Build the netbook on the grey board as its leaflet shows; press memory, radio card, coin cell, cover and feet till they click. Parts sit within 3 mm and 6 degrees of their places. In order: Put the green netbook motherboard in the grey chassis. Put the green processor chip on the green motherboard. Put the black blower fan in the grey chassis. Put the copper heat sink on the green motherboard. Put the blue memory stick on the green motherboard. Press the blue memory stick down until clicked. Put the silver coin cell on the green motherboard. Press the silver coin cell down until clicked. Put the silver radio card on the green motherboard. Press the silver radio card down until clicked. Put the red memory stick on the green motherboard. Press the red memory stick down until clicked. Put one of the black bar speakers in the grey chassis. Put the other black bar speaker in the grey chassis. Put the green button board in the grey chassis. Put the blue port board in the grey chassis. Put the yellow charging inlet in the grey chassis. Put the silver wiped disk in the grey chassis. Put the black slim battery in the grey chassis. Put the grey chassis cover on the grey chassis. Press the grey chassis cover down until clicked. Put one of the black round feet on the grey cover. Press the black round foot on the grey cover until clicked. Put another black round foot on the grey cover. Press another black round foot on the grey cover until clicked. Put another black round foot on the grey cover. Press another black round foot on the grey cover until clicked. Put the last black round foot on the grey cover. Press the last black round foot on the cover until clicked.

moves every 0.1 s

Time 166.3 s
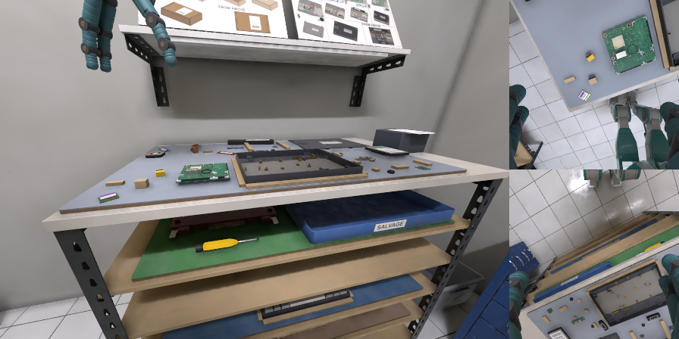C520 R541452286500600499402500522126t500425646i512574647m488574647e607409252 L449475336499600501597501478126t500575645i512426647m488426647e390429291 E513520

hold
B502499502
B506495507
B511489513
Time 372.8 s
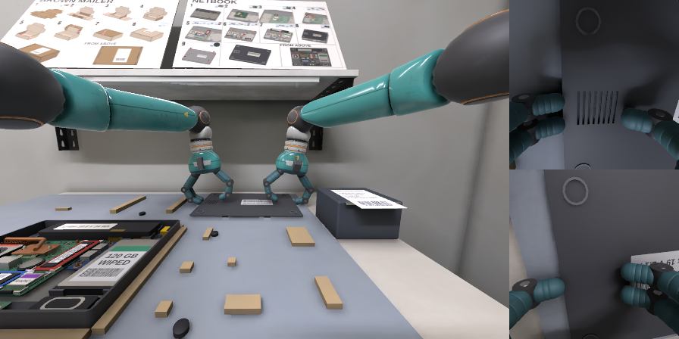C508 R522536368485599500401485501048t500465630i512531630m488531630e570470304 L471535369514599499599486499048t500532630i512467631m488467631e428477303 E500508

R497495500t500504499 L503495499i500503500
R498489500t500505499 L503490499
R498483500 L502484500i500504499m500504499
R498482500 L502482500i500505499m500505499
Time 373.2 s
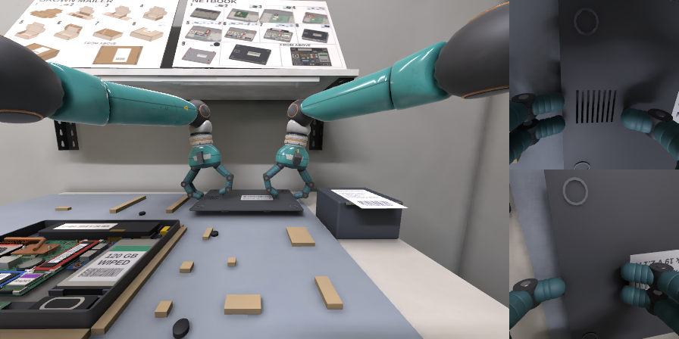C508 R522531368485599500401485501048t500466630i512531630m488531630e571468304 L471531369514599499599486499048t500532630i512467631m488467631e428475303 E500508

R497484499t500506498 L502484500
R497490499 L503490499i500505499m500506498
Li500505499
Rt500506498 L503499500i500506498m500506498
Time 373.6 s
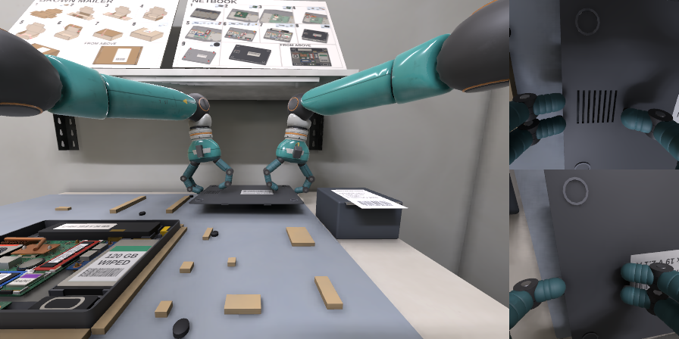C508 R522528368485599500401485502048t500466630i512531630m488531630e571466304 L471527369514599499599486499048t500532630i512467631m488467631e427473303 E500508

Rt500507498 Lm500506498
Li500506498m500506498
Rt500507498 L503499499m500506498
R493499497 L501499496
R489499492500499500500t500507498 L497499492m500506498
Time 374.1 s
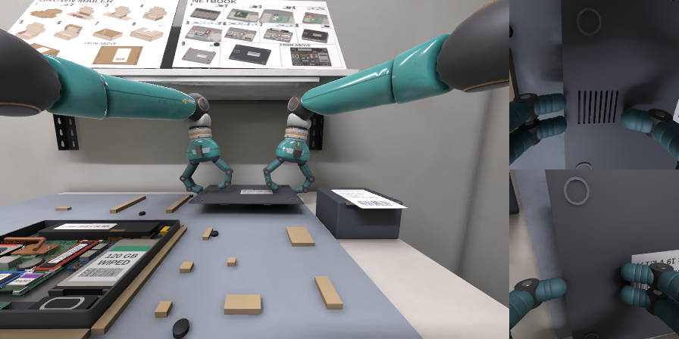C508 R522528367485599500401485502047t500467630i512531630m488531630e571466304 L470527368514599499599486499047t500532630i512468631m488468631e426473303 E500508

R481499486e502495499 L489499485i500506498
R474499480 L482499479
R467499473 L475499472m500507498
R463499469500499501500t500508498 L471499468
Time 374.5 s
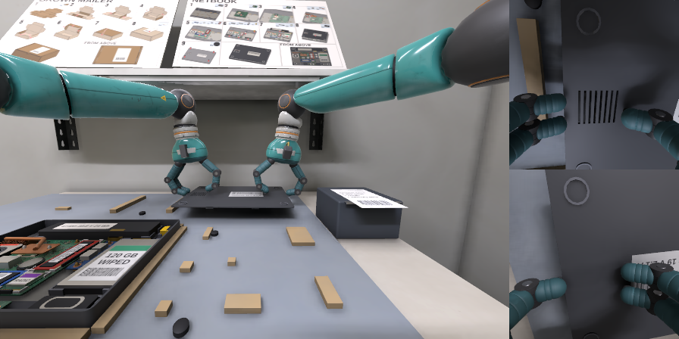C508 R513528359485599500401485501047t500467630i512531630m488531630e573464304 L461527360514599500599486499047t500532630i512468631m488468631e412475298 E500508

R461498466 L469499465
R460498466 L469499465i500506499
R460499466e488495501 L469499465
R460499466 L469499466499500499500
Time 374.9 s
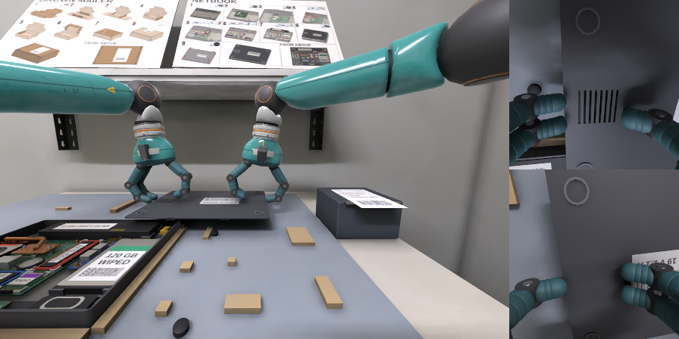C508 R499528346485599500401485501046t500467630i512531630m488531630e570463304 L446527346514599500599486499047t500532630i512468631m488469631e392475287 E500508

R460499466 L469499466i500507498
R460499466t500508498 L469499465
R460499466500499501500 L469499465500500499500m500507498
R460499466 L469499466
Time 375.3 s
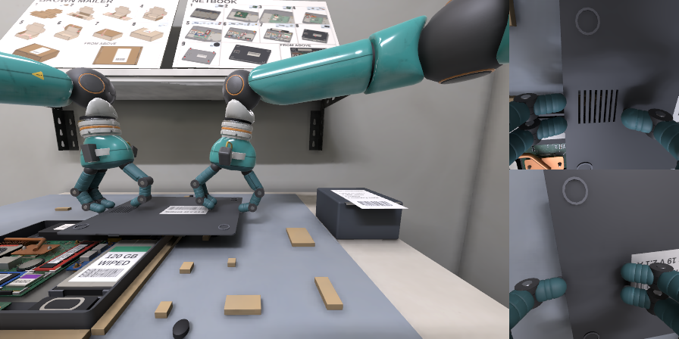C508 R484528332485599500401485500047t500467630i512531630m488531630e563463305 L431527332514599500599486500047t500532630i512468631m488469631e377472273 E500508

R459499466t500509498e471497500 L469499466
R459498466e469496499 L469499466
R459498465e470496497 L469499465i500508498
R461498466e468497496 L470499466m500508498
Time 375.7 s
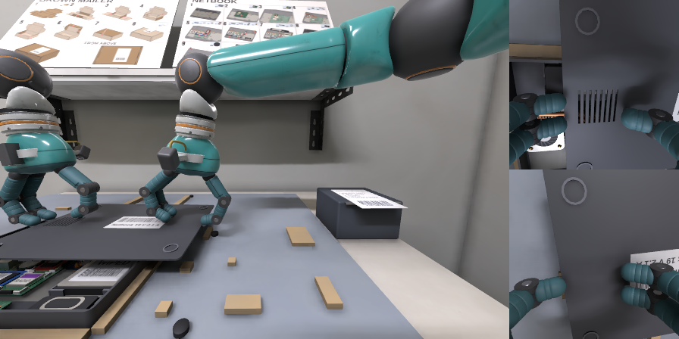C508 R469528318485599500401485500048t500466631i512531630m488531630e551462304 L416527318514599500599486500047t500532630i512468631m488468631e367462255 E500508

R465499470 L474500470500500499500
R470501475t500511497 L479502476
R477501483 L487502484
R484500489 L494501489m500508497
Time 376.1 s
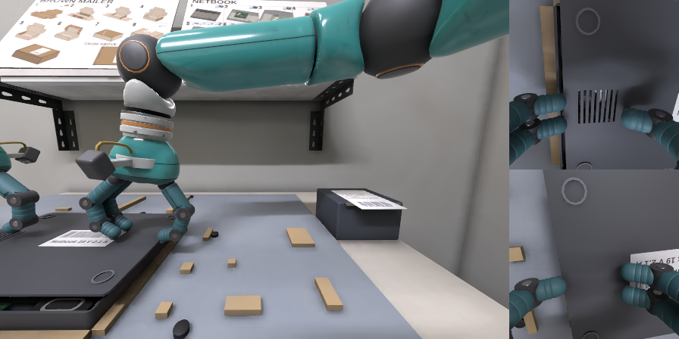C508 R458529308485599500401485500047t500466631i512531630m488531630e541462303 L405528308514599501599486500047t500532630i512468631m488468631e364452242 E500508

R490500494 L500500494i500509497
hold
Rt500512497
hold
L505501500m500509497
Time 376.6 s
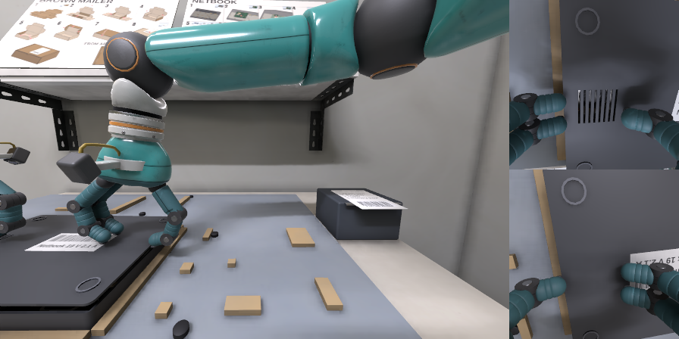C508 R456529306485599500401485500047t500466632i512531630m488531630e540462302 L404528307514599500599486500047t500532630i512468631m488468631e364450241 E500508

L505502501500501498500
R495499499500500500500 L505504501501501497500i500510497
Rt500512496
R495499499500500500500 L505501500500501498500
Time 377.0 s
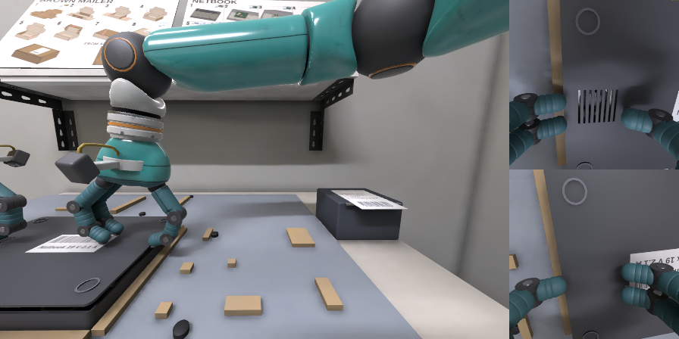C508 R456530306486599500401486500047t500466632i512531630m488531630e539462302 L404529307515599501599485500047t500532630i512468631m488468631e364450241 E500508

hold
hold
R496501498t500513496 L506502500
R496503497501500501500 L506504499
